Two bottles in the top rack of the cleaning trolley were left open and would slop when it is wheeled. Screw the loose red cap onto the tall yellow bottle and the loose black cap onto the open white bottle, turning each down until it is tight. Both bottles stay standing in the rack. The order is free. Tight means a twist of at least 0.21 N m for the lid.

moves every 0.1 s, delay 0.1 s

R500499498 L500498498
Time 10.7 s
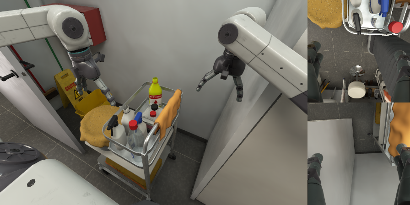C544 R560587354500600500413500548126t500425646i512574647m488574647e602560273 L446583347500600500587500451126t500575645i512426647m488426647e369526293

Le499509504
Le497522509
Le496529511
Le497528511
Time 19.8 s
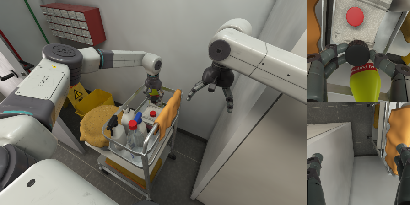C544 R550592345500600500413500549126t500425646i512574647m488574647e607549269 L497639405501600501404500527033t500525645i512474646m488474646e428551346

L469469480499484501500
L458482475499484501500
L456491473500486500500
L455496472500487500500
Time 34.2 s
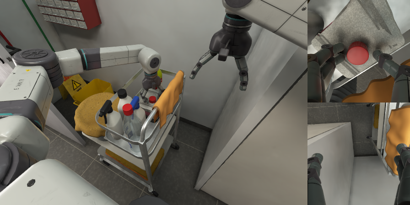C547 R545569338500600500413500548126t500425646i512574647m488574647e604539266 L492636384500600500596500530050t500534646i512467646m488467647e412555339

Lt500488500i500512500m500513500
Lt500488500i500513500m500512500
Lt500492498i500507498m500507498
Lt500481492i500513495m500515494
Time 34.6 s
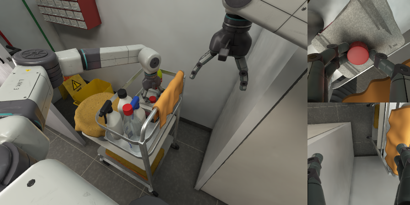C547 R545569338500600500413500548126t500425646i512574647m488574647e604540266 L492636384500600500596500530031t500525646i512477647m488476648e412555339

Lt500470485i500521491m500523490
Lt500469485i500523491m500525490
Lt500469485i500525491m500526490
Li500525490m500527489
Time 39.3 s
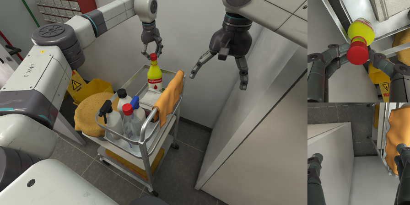C547 R545569338500600500413500548126t500425646i512574647m488574647e604539266 L494596425507599512415512448028t500523645i512478646m488477646e432542344

L503501500
L503502500498500501500
L501502500496500502500
L500503499495500503500
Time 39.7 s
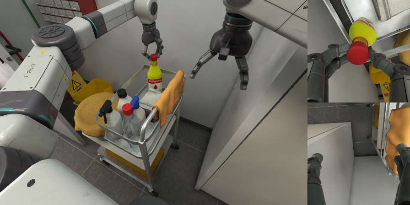C547 R545569338500600500413500548126t500425646i512574647m488574647e604539266 L495597425507599511415512448028t500523645i512478646m488477646e433543344

L500504499495500503500
L501504499495500503500
L501503499496500503500
L501503498496500502500
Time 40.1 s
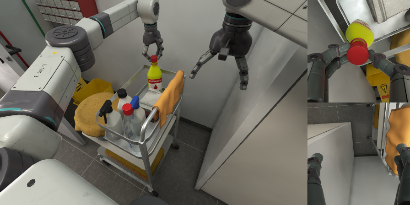C547 R545569338500600500413500548126t500425646i512574647m488574647e604539266 L495599426503600504415504447028t500523645i512478646m488477646e441544344

L500502497
L500500497499500501500
hold
hold
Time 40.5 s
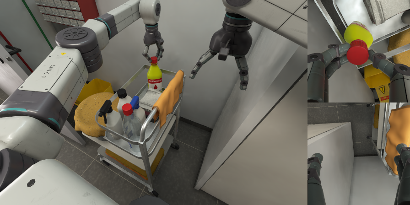C547 R545569338500600500413500548126t500425646i512574647m488574647e604539266 L495601426501600500415500447028t500523645i512478646m488477646e446545344

L500498498500501500500
L500501498500510500500
L500504497500522500500
L500505497500534500500
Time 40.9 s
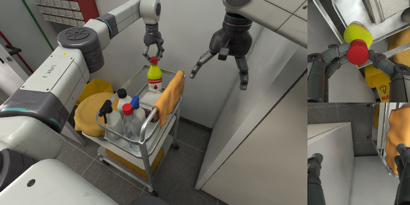C547 R545569338500600500413500548126t500425646i512574647m488574647e604539266 L495601426500600500412500452028t500523645i512478646m488477646e447545345

L500507498500542500500t500474489i500519493m500521492
L500509498500547500500t500471487i500522492m500523491
L500511498500549501500t500469485i500524491m500525490
L500511498500550501500
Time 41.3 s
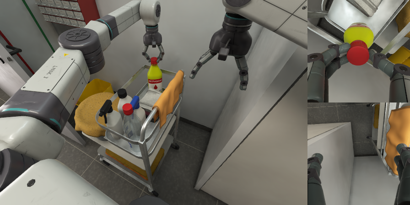C547 R545569338500600500413500548126t500425646i512574647m488574647e604539267 L495602427501600500400501504028t500523645i512478646m488478646e447546345

L500512498500549501500
L500513498500549501500
L500513498500548501500
L500513498500549501500
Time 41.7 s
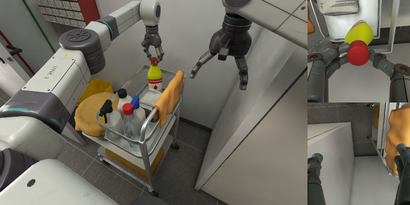C547 R545569338500600500413500548126t500425646i512574647m488574647e604540267 L495602427501600500426501567027t500523645i512479645m488478646e447546346

L500513498500548502500
L500513498500550502500
L500513498499549501500
L500514498499549501500
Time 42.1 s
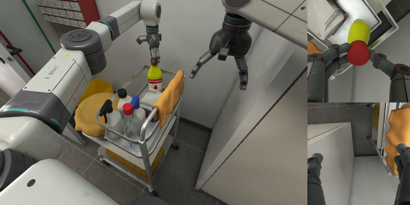C547 R545569338500600500413500548126t500425646i512574647m488574647e604540268 L496602427500600501484500599027t500523645i512479645m488479645e448546346

L500513498500548501500
L500513497500550501500
L500513497500549501500
L499513498500548501500
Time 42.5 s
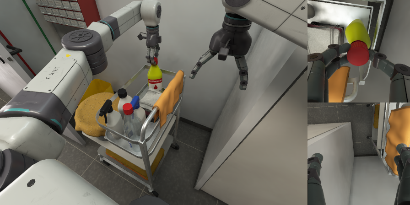C547 R545569338500600500413500548126t500425646i512574647m488574647e604540268 L496603427500600500551500586027t500523645i512479645m488479645e449547346

L499513498500549501500
L499513498500549501500
L499514497500549501500
L499514497500549501500
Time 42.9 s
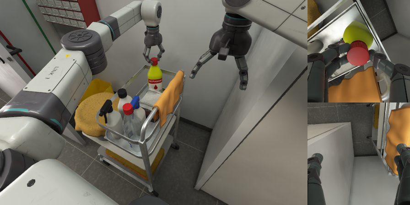C547 R545569338500600500413500548126t500425646i512574647m488574647e604540268 L496603427500600501594500535027t500523645i512479645m488478645e448547346

L499513498499548501500
L499513498499547501500
L499514498499542500500
L498514497500535500500
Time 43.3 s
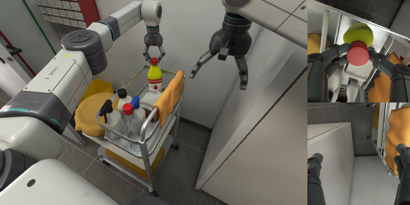C547 R545569338500600500413500548126t500425646i512574647m488574647e604539268 L496603427500600501595500470027t500523644i512478645m488478645e448547346

L498513497500530500500
L498513498499524501500
L499514498499520501500
L499514498499519501500
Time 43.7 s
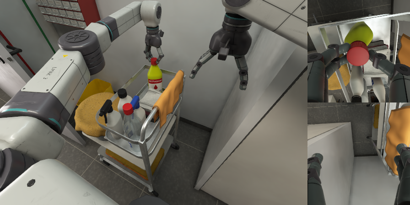C547 R545569338500600500413500548126t500425646i512574647m488574647e604539268 L496603427500600501572501430027t500523644i512478645m488478645e447547346

L498514498499519500500
L498514498499519500500
L498514498499517501500
L500500500500498500500
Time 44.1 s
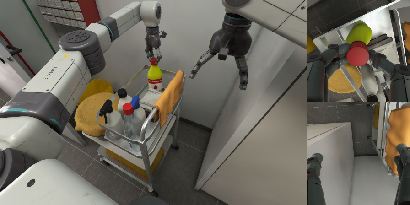C547 R545569338500600500413500548126t500425646i512574647m488574647e604540268 L496603427501600501552501414027t500523644i512478645m488478645e447547346

hold
hold
L499501497
hold
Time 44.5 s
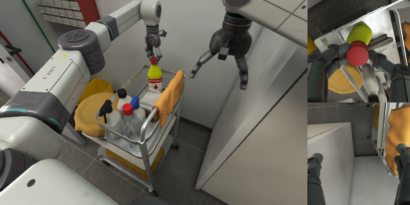C547 R545569338500600500413500548126t500425646i512574647m488574647e604539267 L496602427501600501556500417027t500523644i512478646m488478646e446546345

hold
L500500498
L501499499t500473488i500521493m500522493
L501498499t500488497i500509498m500509498
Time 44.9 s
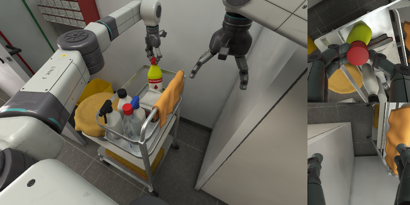C547 R545569338500600500413500548126t500425646i512574647m488574647e604539267 L496602426501600501555501417027t500523645i512478646m488478646e446547345

Lt500501500i500500501m500501500
Lt500501500i500499500m500499500
Lt500501500i500498500m500498500
Lt500501499i500498499
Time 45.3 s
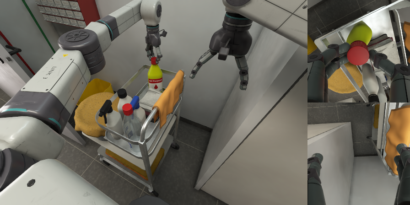C547 R545569338500600500413500548126t500425646i512574647m488574647e604539266 L496602427501600501555500417031t500525645i512477647m488477646e447546345

Lt500504500i500495500m500496500
Lt500511500i500490500m500489500
Lt500512500m500490500
Lt500508500i500493500m500493500
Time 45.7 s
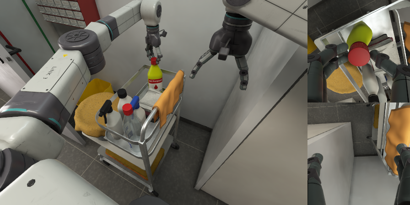C547 R545569338500600500413500548126t500425646i512574647m488574647e604539266 L496602427501600501555500417040t500530645i512472646m488472646e447546345

Lt500502500
hold
hold
hold
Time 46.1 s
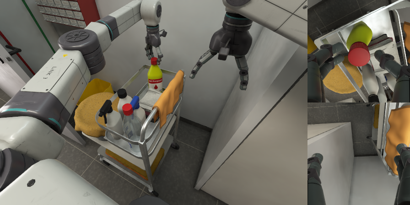C547 R545569338500600500413500548126t500425646i512574647m488574647e604539266 L496602426501600501555500417054t500537645i512466646m488466646e447546345

hold
L500497497
Lt500502500i500497500m500498500
L500490497t500507500i500492500m500492500
